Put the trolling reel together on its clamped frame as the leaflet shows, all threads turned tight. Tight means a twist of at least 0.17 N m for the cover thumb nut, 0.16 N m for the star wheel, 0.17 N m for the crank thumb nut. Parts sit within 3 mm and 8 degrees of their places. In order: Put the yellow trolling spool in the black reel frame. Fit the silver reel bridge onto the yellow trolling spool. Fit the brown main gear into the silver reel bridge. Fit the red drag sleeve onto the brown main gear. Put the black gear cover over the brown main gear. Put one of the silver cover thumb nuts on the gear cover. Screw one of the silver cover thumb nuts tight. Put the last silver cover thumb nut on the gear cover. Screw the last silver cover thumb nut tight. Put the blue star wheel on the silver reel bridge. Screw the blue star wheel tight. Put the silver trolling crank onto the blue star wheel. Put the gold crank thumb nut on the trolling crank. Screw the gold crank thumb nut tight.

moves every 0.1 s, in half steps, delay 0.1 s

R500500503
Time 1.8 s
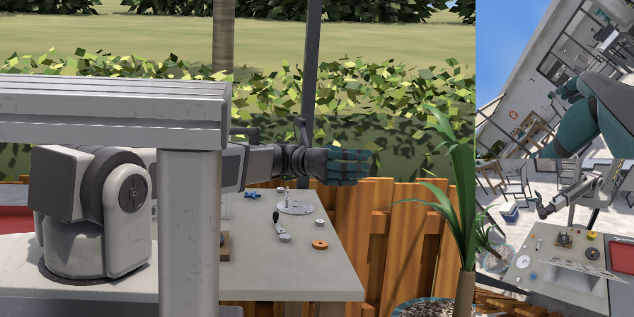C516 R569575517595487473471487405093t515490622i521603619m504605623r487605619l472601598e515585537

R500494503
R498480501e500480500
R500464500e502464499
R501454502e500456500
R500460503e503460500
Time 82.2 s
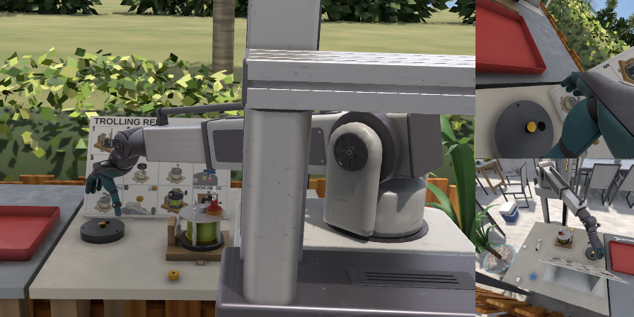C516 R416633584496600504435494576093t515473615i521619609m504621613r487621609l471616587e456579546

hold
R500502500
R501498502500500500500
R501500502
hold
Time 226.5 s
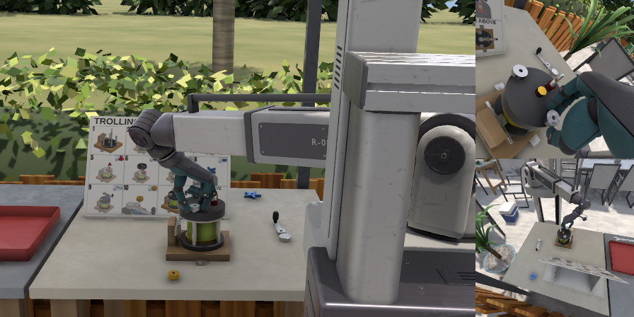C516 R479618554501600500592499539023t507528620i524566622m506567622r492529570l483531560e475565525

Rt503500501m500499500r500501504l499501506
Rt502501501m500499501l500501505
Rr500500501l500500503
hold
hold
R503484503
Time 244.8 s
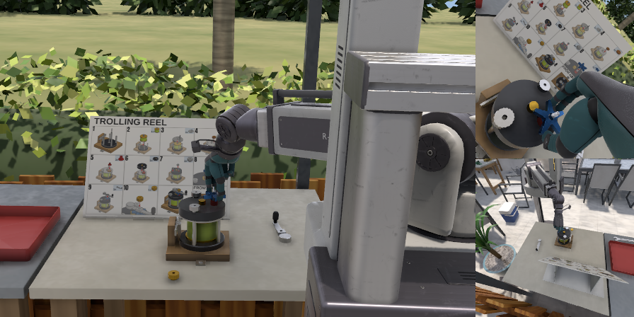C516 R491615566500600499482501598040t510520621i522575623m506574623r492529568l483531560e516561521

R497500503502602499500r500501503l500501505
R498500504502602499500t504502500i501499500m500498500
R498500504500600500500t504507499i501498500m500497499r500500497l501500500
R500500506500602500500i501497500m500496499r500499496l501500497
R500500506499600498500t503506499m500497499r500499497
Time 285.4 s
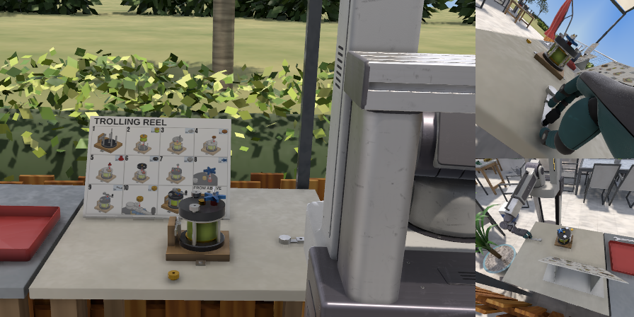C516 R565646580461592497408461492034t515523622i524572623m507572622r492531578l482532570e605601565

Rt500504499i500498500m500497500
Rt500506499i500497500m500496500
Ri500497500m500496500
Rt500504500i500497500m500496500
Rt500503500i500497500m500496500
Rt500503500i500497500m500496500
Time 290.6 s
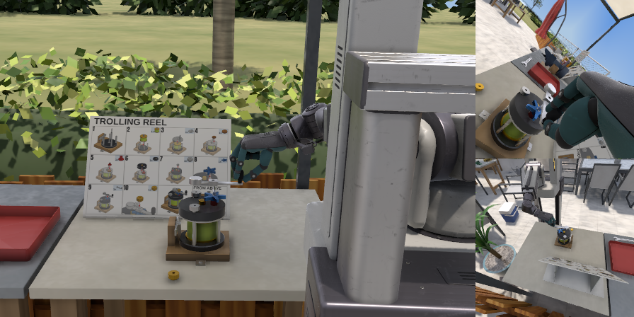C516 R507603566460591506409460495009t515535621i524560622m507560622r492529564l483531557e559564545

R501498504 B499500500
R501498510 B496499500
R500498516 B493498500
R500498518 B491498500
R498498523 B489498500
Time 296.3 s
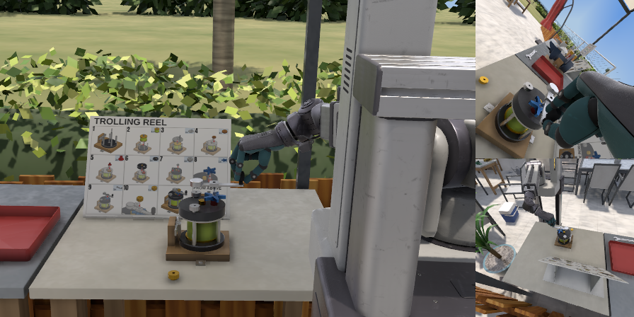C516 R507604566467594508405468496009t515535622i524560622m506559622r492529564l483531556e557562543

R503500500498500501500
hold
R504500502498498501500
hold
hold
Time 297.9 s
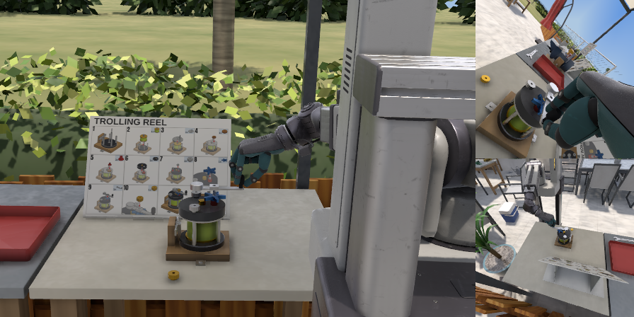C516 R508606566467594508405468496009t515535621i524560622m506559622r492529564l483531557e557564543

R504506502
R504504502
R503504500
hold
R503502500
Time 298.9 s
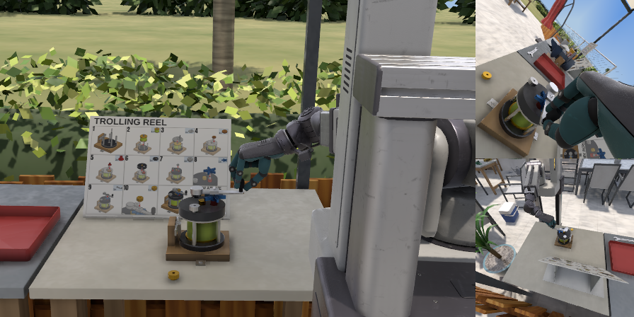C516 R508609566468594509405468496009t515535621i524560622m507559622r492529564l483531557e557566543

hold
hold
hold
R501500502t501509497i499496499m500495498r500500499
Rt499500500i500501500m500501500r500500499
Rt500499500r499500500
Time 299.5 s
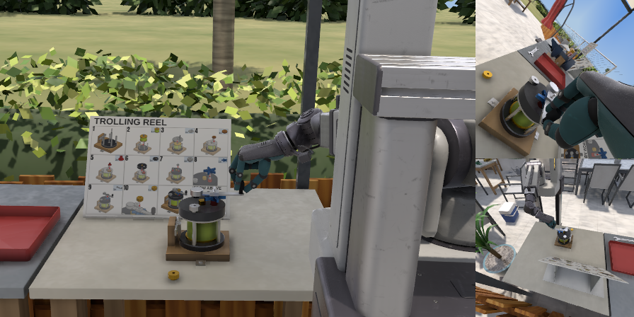C516 R508610566468594509405468496010t515535621i524560622m507559622r492529564l483531557e557567543

Rm500501500r499500500
Rt500500499i500501500m500501500r500500499
Rt500499500m500501500r500500499
Rt500496500i500505501m500505500r500500501l500500501
Rt500491500i500508500m500509500r500501505l500500502
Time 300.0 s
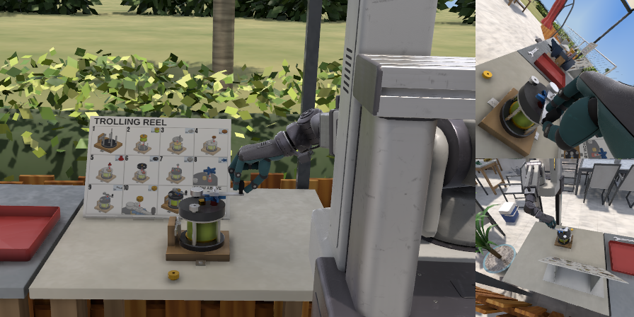C516 R508610566467594509405468496014t515532621i524562623m507561622r492528564l483531557e557567543

Rt500493500m500507500r500501506l500500505
Rl500500507
Ri500501500r499502508l500500510
Rt500500501m500501501r500501503l500500506
R503490500r500501503l500500504
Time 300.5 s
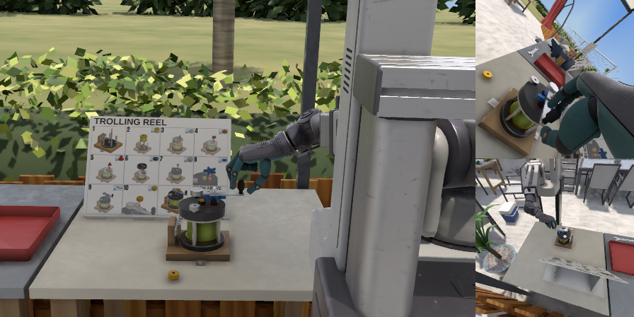C516 R507610566467594509405468496030t515525621i524570623m507570622r492530573l482531564e557567543

R503474500r500501503l500501502
R501460502l500501502
R501456502l500501502
R501464502l500501502
Rl500501502
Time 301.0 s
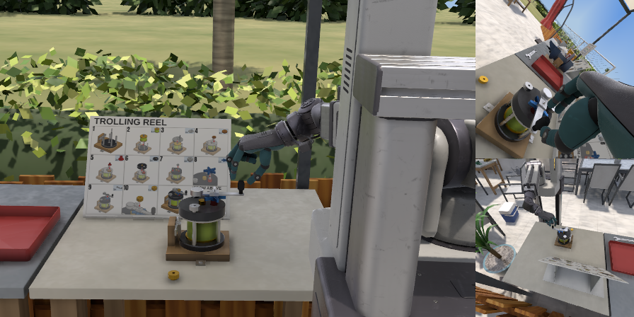C516 R507602566468594509405468496030t515525622i524570623m507571623r492531578l482532569e557561542

hold
R503500503
hold
hold
R483484496506500492500t500499500i500502500m500501500
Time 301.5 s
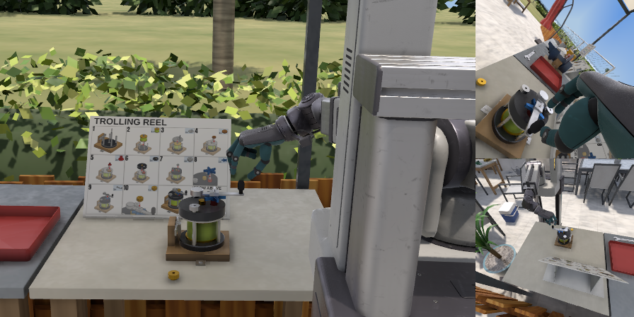C516 R507600566467594509405468496030t515525622i524570623m507571623r491532578l482532570e557559543

R460470490514500485500t500497500i500503500m500503500
R432480476521500485500
R415498465524500488500
R414514455516500497500
R421528444505498503500
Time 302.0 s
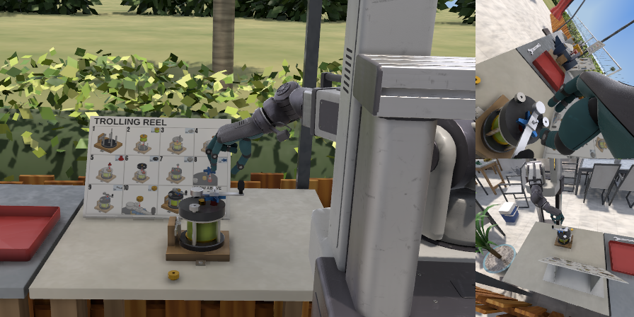C516 R496597563477595520403478492035t515522622i524573623m507573623r491532578l482532570e543553534

R434540435500496506500
R443550430495496504500
R456558430492498499500
R466564429486498493500
R474570433479498484500
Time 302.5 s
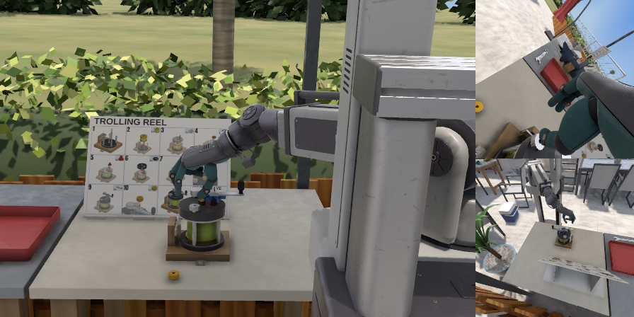C516 R477607546476595522403478490036t515522622i524573623m507573623r491532578l482532570e529563520

R480578440474498475500
R485582455477498473500
R491582468482498476500
R497568481490500485500
R501548492495500494500
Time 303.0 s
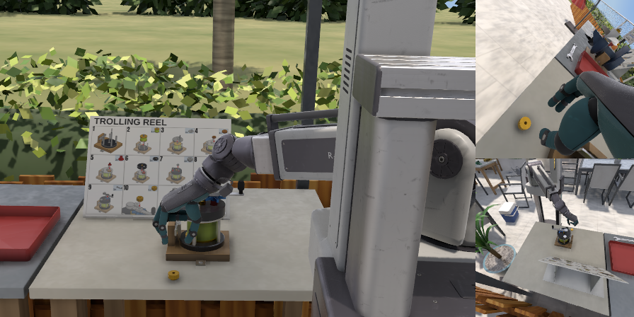C516 R471628529495600503400495491036t515522622i524573623m507574623r491532578l482532570e516575516

R502524499
hold
hold
R501498502
R500502500
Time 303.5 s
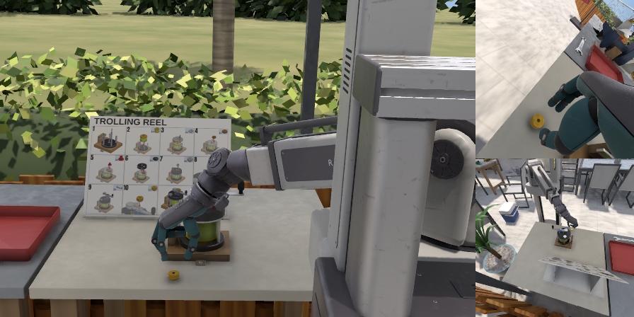C516 R471637527500600500400500491036t515522622i524573623m507574623r491532578l482532570e515580516

R497522497
R495542494
R495548497
R499542498
R501524502
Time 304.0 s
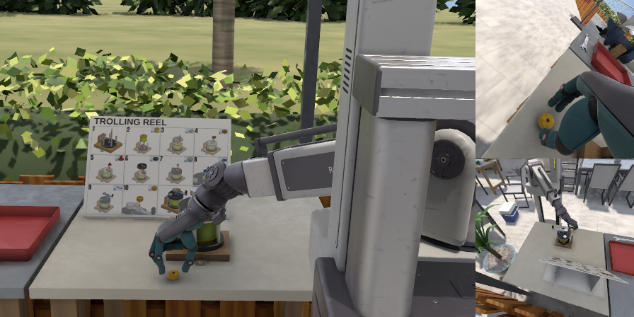C516 R469646526500600500400500491036t515522622i524573623m507574623r491532578l482532570e513586516

hold
hold
Rt500504500i500499500m500497500
Rt500507500i500496500m500494500
Ri500496500m500494500
Rt500506500i500496500m500494500
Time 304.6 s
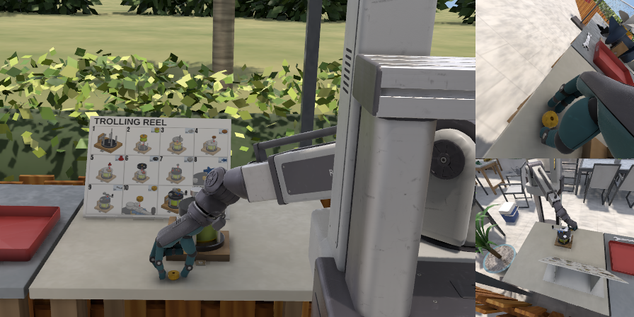C516 R469648526500600500400500491031t515525622i524571623m507571623r491532578l482532570e513589516

Rt500505500i500496500m500494500
Rt500505499i500496500m500494499
Rt500500499i500496500m500499499
Ri500496500
Ri500495499
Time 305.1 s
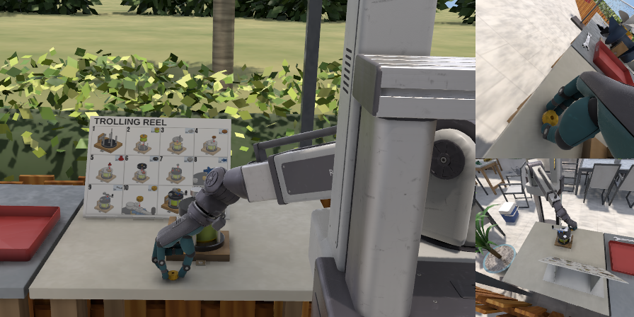C516 R469648526500600500400500491020t515529623i524565623m507565623r491532578l482532570e513589516

Ri500495499
Rt501505499i499499500m499498500
Rt501511497i499498500m499496499r500499496l501499498
Rt502515495i499496499m499494498l501499496
Rt501511497m500495498r500499496l502499496
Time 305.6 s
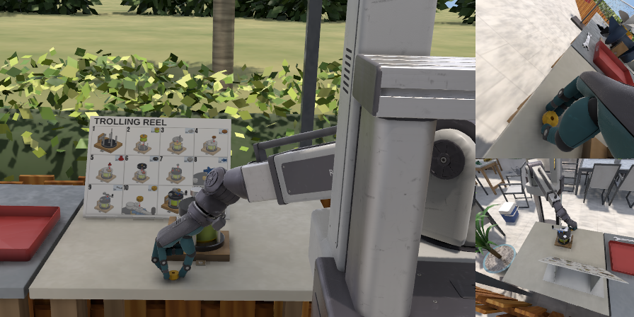C516 R469648526500600500400500491019t515530622i524563623m506565623r492531578l482532570e513589516

Ri499494499m500494498r500499496l502500496
Rr500499496l502500496
Rt500510497r500499496l501499496
R503492500r500499496l501499496
R501482502r500499496l500499496
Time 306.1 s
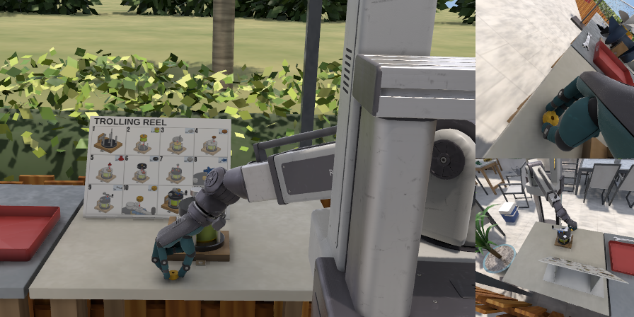C516 R469648526500600500400500491017t515530622i524562623m506564623r492530572l484531563e513589516

R501472502r500499496
R501466502r500499496l500500498
R501464502r500500496l500501499
R503466503
R504480502
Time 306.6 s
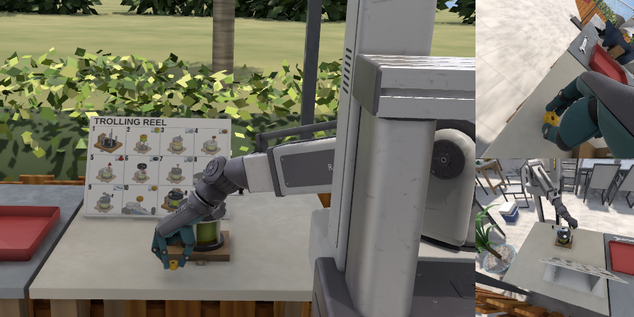C516 R469642526500600500400500491017t515530622i524562623m506564623r492528567l483530558e513583515

R501494502r500500497l501500500
hold
R501498502
R503494503
R505474506501500502500
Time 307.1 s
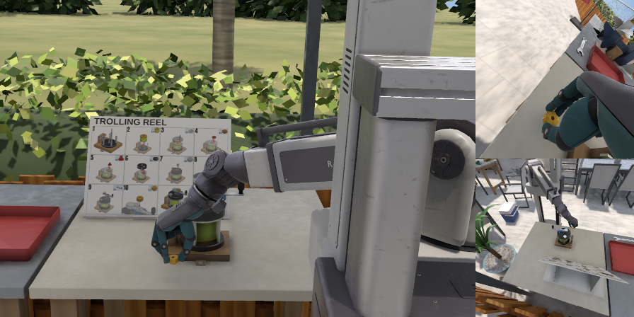C516 R469638526500600500400500491017t515530622i524562623m506564623r492529565l483531557e514581515

R508448512505500506500
R519430526512502514500
R529420543518502521500
R535422557518502521500t501513496i499494499m500493497
R540428568514502517500t501514496m500492497
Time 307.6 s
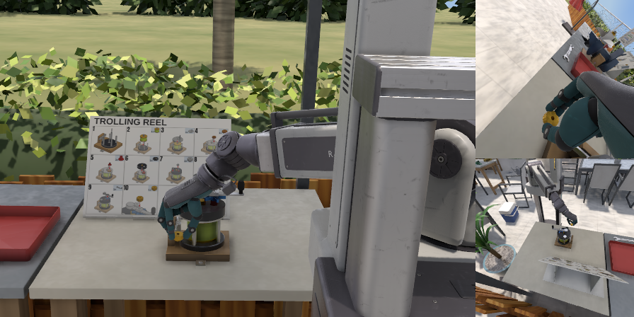C516 R473624532490599508401491492017t515530622i524562623m506564623r492529565l483531557e521571515

R542436577509504508500t501515495i499493498
R543444584504504499500m500492497
R544452588495504491500
R544460588486504483500i499494499
R536476579479502479500
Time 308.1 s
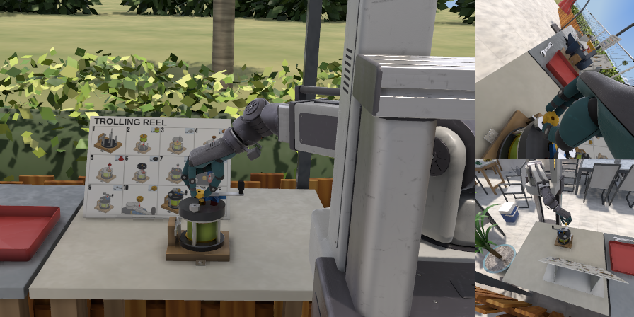C516 R484607552486598515401487494017t514531622i524561622m506564623r492529565l483531557e531558530

R526492562476502478500
R516500534485502486500
R508500512
Rt501510497i499497499m500494498
hold
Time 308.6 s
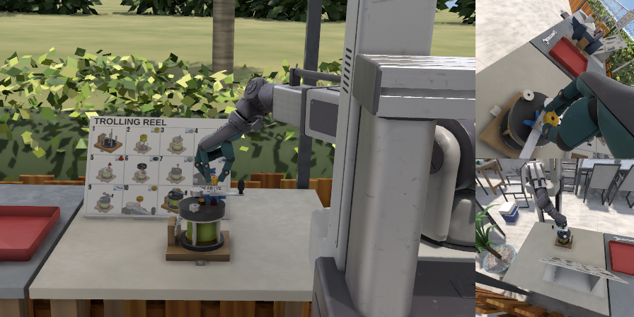C516 R490604565500600500400500496017t514531622i524561623m506564623r492529565l483531557e529553547

hold
R501506502
R503514500
R503514500
R501512502
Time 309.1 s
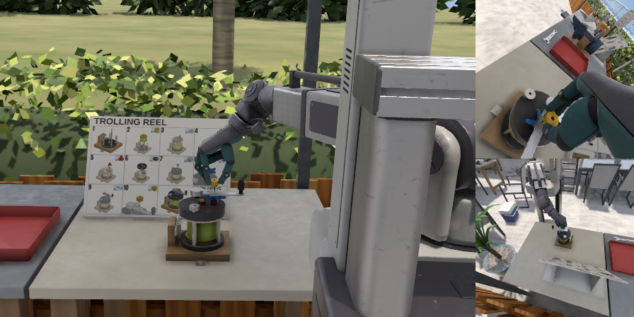C516 R490606565500600500400500496017t514530622i523561623m507564623r492529565l483531557e530554547

R501510502
R501510502
R501506502
Rt502512497
R501502502t502514496m499494497
Rt502515495i500496499m499493497
R501502502497508500500
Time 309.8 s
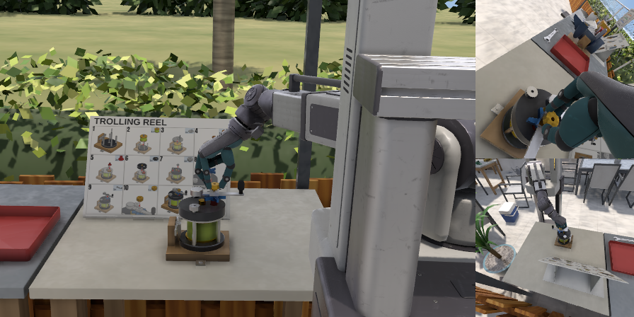C516 R490608565500600501400500496017t514529622i523560622m506563622r492529565l483531557e529556547

R500502500497546500500
R498502501500588500500t502516495
R498500501503606500500t503518494i499496499m500492497
R498500501501608502500t503519494i499495499
R498500501501606502500m500491497
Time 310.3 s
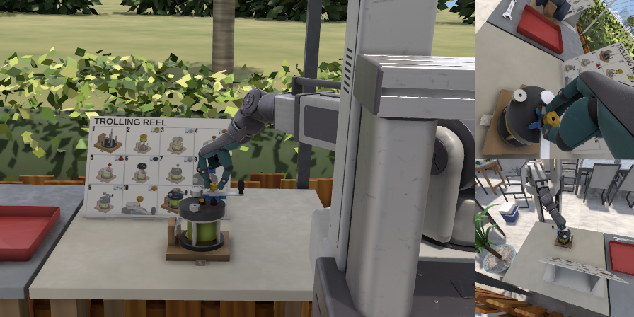C516 R490608565501600499413501549016t514530622i524560622m506563622r492529565l483531557e529556534

R498500501503606500500t503517494
R498502501502608499500t503514495i499497499m500492497
R498502504500608500500t503511496i499498499m500493497
R498500504502610499500t503508498i499499500m500493498
R501500504502612499500
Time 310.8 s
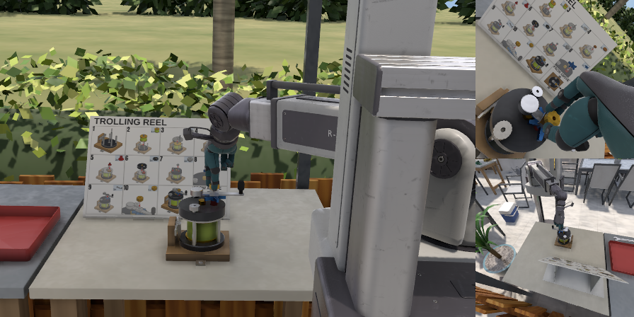C516 R490608565500600498485501599016t514532622i524560622m507565623r492529565l483531557e512556520

R501502504502610499500t503512496i499496499m499490496
R501502504500610497500t503513496i499494499m499489496
R503502503499610498500t502512496i499495499m499491497
R503502503499606498500t502509497i499496499m500492497
R501502502499568498500t500503499i500499500m500497499r500500499
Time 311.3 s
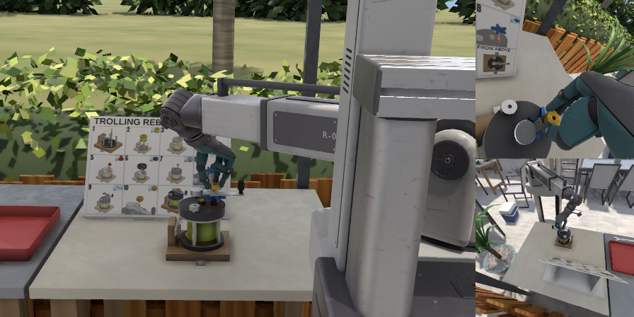C516 R490608566499600501584500555016t515532622i524561623m506565623r492529565l483531557e488557530

R500502500499526498500t499500500i500501500m500501500r500500501l499500500
Rt500499500r499500500l499500500
Rt500499500i500501500r500500499l501500500
R501500502t500498500i500501500m500500499r500500499l501500500
Rt500497500i500502500m500502500
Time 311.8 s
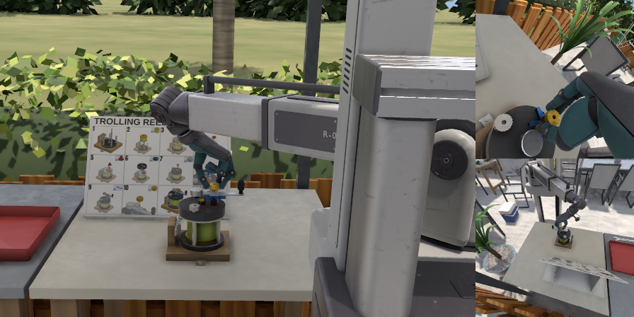C516 R490608566500600501596500527020t515530622i524563623m506567623r492528565l483531556e482557537

Rt500494500i500510500m500506500r500500503l500500502
Ri500512500m500506500r499501505l500500505
Ri500505499m500502500r499501505l499501510
Rm500499500l500501507
Ri500497500m500498500r500501503
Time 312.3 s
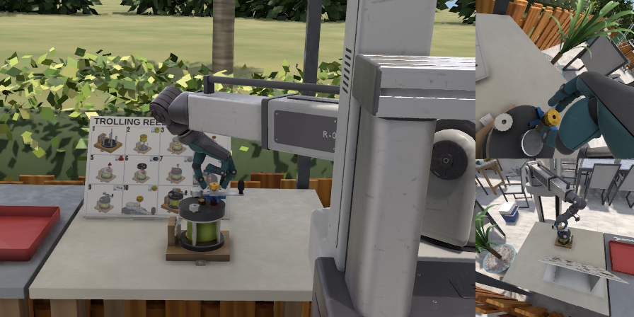C516 R490608566500600500596500527033t515525622i524573623m506573623r492529571l482531563e482557537

Rr500501503l500501502
Rr500501503l500501502
Rr500501503l500501502
R503500500498496501500r500501503l500501502
R501500502498460501500l500500505
R501500502500416500500r500500502l500500504
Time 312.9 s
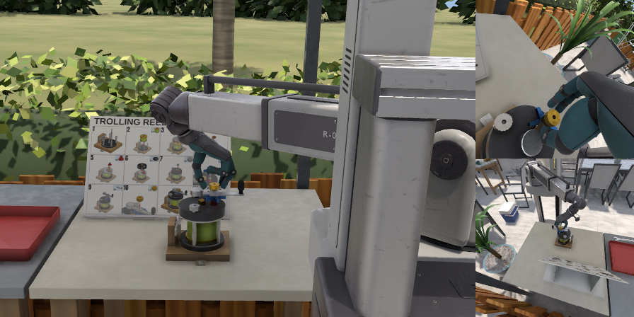C516 R490608566500600500596500528032t515524622i524571623m506571623r492531576l482532567e483557537

R502498499500396500500l500500502
R502498499500390500500l500500501
R503500500501390502500
R503500500501390502500
R503498500501388502500
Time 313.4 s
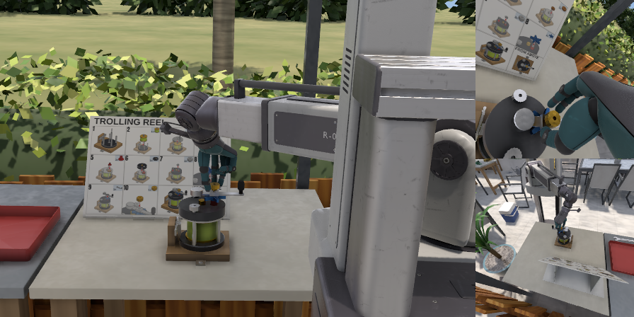C516 R490609566501600498536501593032t515524622i524571623m506571623r492531579l482532570e501557522

R503498500501390502500
R506498500501392502500
R504498502501396502500
R505498503500394503500
R505500503500394503500
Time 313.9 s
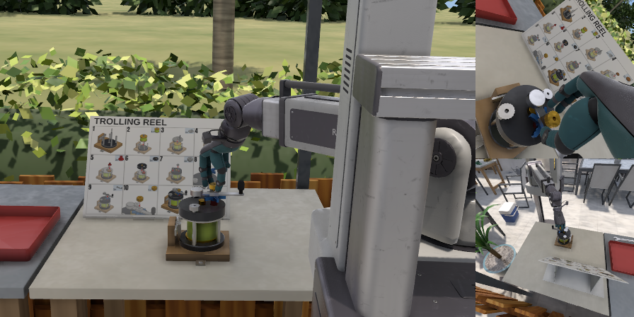C516 R490609565503600499447502585032t515524622i524571623m506571623r492531579l482532570e523556526

R504498505498390504500
R503498503497390503500i500499500m500499500
R503498503498390501500t500504500i500495500m500496500
R503500503497390500500i500495500m500495500
R504500505497392500500t500504500i500494500m500495500
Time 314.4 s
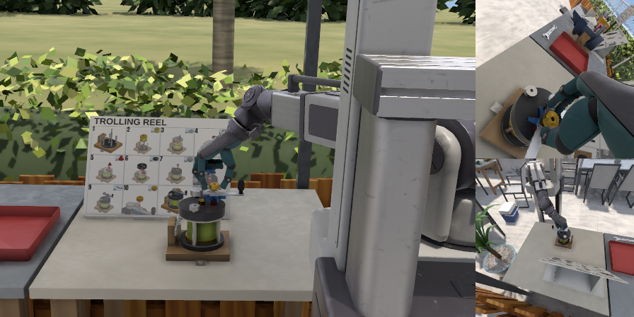C516 R490608565501600502401502489029t515525622i524569623m506570623r492531579l482532570e528556549

R504500505497398500500t500499500i500495500m500495500
R501498504497464500500t500502500i499499500m500499500
R500498503497550500500t501512497i499495499m500496498r500499497l501500498
R503498500498598501500t502524491i498489497m500491495r500499496l501499496
R503498500498608501500t504527489i498486496m499488495r500499496l502499496
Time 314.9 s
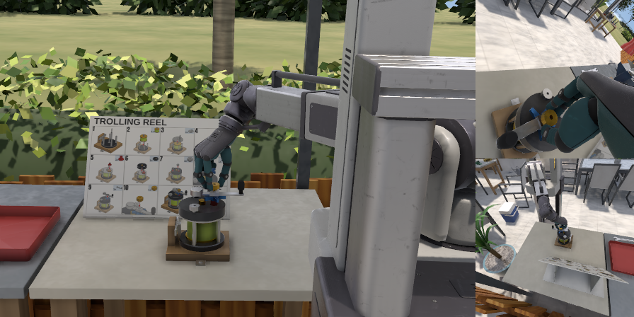C516 R490608566501600502420502440022t515527622i524564623m506564623r492531578l482532570e523557560

R502498499500610503500t505528488i498486495m499488495r500499496l502499496
R500498500501610502500t506526489i498485496m499489496r500499496l502500496
R500498500501610502500t506525489i498487496m500490496r500499496l501499496
R500498500503608500500t506523491i498488497m500491497r500499496l501499496
R500498500503604500500t506520492i498490497m500493497r500499496l500500497
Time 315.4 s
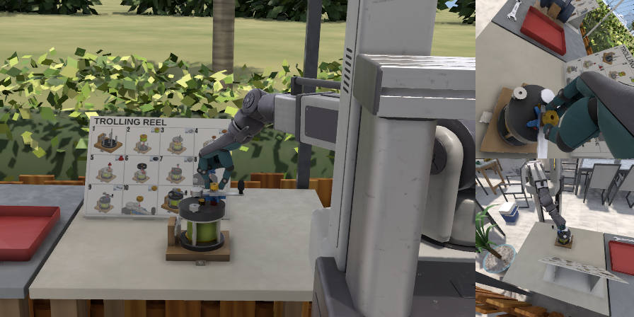C516 R490609566502600499407502536016t513531621i524561623m505561621r492530573l484531563e529557536

R499498498503602500500t506516494i498492498m500494498r500499496l500500498
R499498498503604500500t506511497i498495499m501497499r500499496l500500498
R498498501503606500500t506508498i499496499m501498499r500499496l500501498
R498498501503608500500i499496499m500497499r500500496
R500498503502608499500i499495499l500501499
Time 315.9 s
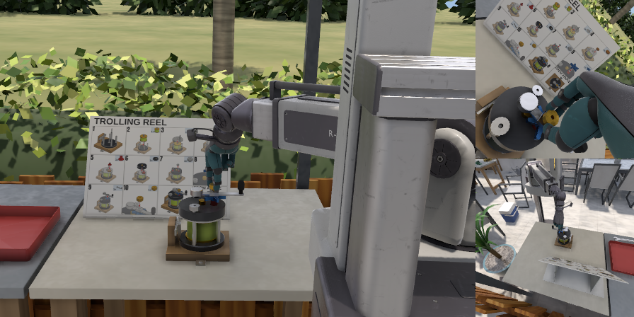C516 R491609566500600499490501599017t513530622i524562623m506563622r492528567l483530558e514557521

R498498504502610499500t505511496i499494498m500495498
R498498504500610500500i499493498
R501498504500610500500t502505498i499497499m500498499
R501498504499608498500t500499500i500500501m500501500r500500501
R500498506499578498500i500501500
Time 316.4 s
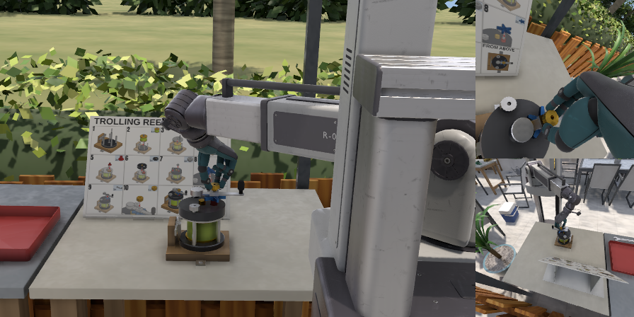C516 R491609566499600500580501560018t514530621i524562623m506563622r492528565l483531557e490557529

R500498506499538498500t500499500i500501500m500501500
R501500502499482498500i500501500m500501500
R501500502499426498500t500498500i500502500m500501500r500500499
R500500500499398498500t500495500i500507500m500505500r500500501l500500502
R500498500500392500500t501495500i500508500m500506500r500500504l500499505
